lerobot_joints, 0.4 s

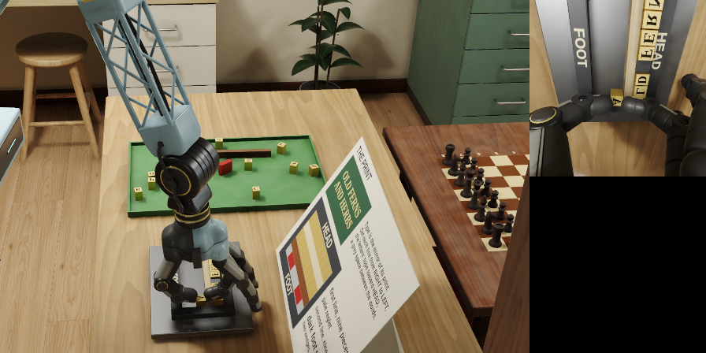R joints 14 31 -2 125 7 20 -30, 580 -132 38, 7 1 -100, 98 16 7, 10, tips 0 -19 158, 30 95 176, 0 15 160, -30 94 176. Torso joints 513. Camera 698 -1245 1030, -1 84 -55, 100 3 3
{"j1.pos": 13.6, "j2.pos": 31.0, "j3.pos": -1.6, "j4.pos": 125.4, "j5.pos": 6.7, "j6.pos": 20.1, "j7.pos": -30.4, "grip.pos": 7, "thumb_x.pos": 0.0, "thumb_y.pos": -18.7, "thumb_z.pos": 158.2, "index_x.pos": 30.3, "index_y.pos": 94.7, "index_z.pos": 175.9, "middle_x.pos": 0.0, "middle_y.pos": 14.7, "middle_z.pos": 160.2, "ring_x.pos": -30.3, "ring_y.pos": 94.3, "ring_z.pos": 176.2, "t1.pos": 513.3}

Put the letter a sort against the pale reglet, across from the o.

{"j1.pos": 13.6, "j2.pos": 30.9, "j3.pos": -1.6, "j4.pos": 125.4, "j5.pos": 6.7, "j6.pos": 20.0, "j7.pos": -30.4, "grip.pos": 5, "thumb_x.pos": 0.0, "thumb_y.pos": -18.8, "thumb_z.pos": 157.7, "index_x.pos": 30.3, "index_y.pos": 94.8, "index_z.pos": 175.8, "middle_x.pos": 0.0, "middle_y.pos": 14.2, "middle_z.pos": 159.7, "ring_x.pos": -30.3, "ring_y.pos": 94.4, "ring_z.pos": 176.7, "t1.pos": 513.3}
